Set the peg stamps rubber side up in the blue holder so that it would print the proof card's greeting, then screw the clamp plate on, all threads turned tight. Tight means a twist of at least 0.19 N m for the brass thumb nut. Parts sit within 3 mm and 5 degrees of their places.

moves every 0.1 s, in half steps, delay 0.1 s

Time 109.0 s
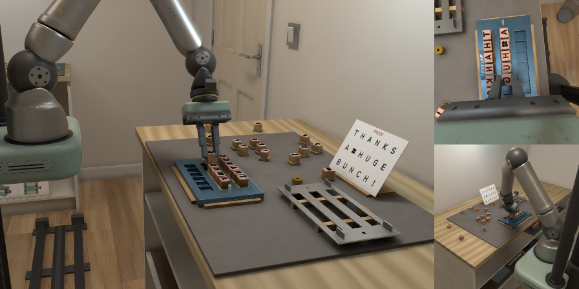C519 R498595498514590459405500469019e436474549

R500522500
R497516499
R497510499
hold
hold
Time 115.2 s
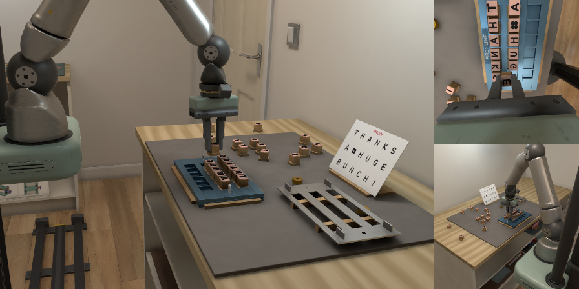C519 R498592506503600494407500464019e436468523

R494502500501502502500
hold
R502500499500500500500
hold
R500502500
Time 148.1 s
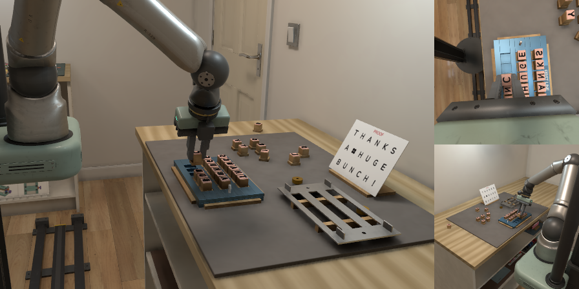C519 R490591490488591539595499531019e424484461

hold
R500508500
R500516500498500501500
R500524500
R500526500
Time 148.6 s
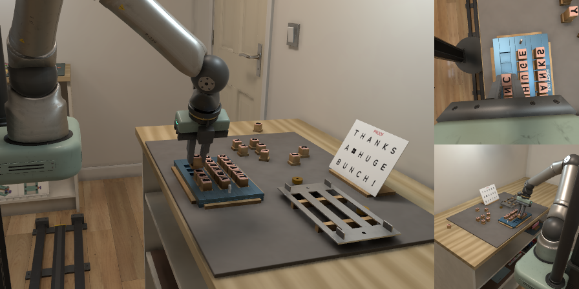C519 R490594490488592538595500531019e425485461

R500526500
R501522502
R500514500
R497510499
hold
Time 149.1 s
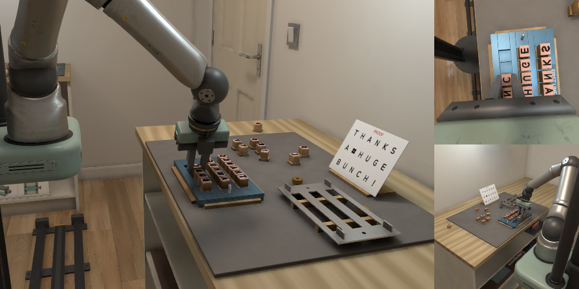C519 R490599490488592538595500531019e427488459

hold
hold
hold
R500500500500500500512
hold
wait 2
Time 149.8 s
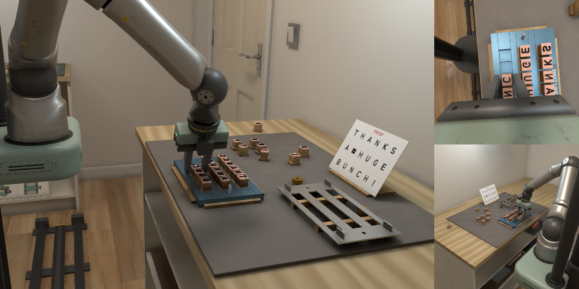C519 R490600490488592538595500531031e427488459

hold
R500490500
R500478500
R500464500
R501458502
R503470509
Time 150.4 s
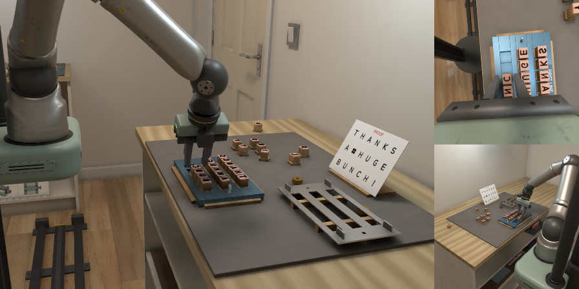C519 R490594490488592538595500531031e425486460

R510486522498504501503
R522496552496510499500
R533500580493516498500
R542502600491520497500
R546502611489522497500
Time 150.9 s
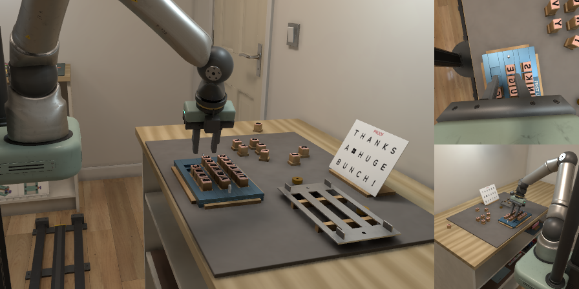C519 R495591504492593535598500522034e428482467

R548500617487524498500
R548500617489524499500
R548502617489524499500
R548504617487524500500
R548504619487524500500
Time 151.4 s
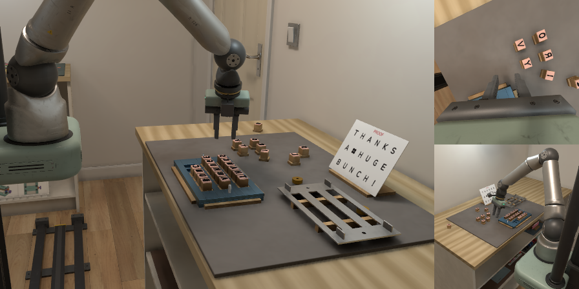C519 R508592535499597525600501500034e442479489

R546504618489524499500
R546506618489524499500
R546508618488524502500
R546510618488524502500
R546508618488524502500
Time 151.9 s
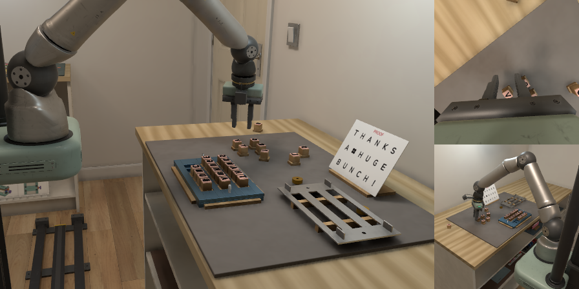C519 R521593568502599514597501477034e456484516

R544506618488524502500
R545508616491524503500
R543506608491522503500
R537504597491520503500
R526502571494514502500
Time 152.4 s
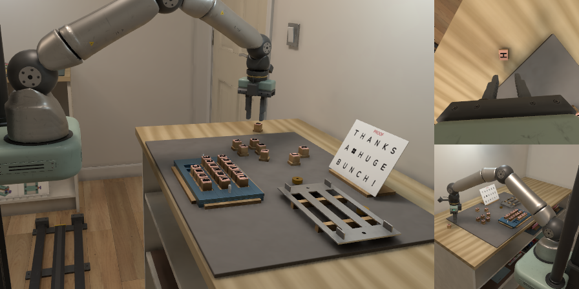C519 R533595599500600503590501456034e465501544

R517502543498508501500
R510500518
hold
hold
hold
R500512500
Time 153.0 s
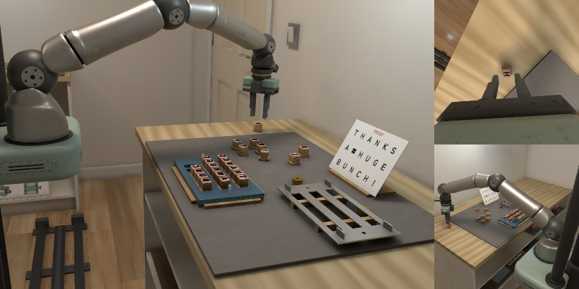C519 R537596607500600501587501451034e467511554

R499524498
R499534498498502501500
R502536499
R500532500
R499524498
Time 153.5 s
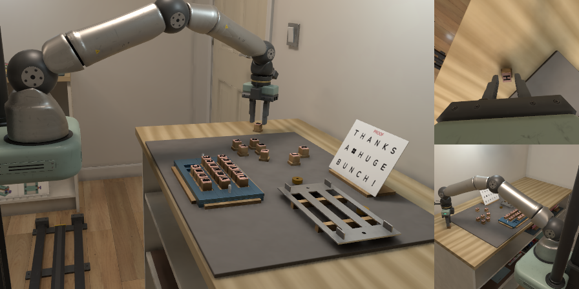C519 R537602607500600500587500451034e468514555

R500510500
R502504499500500500466
hold
R500500500
hold
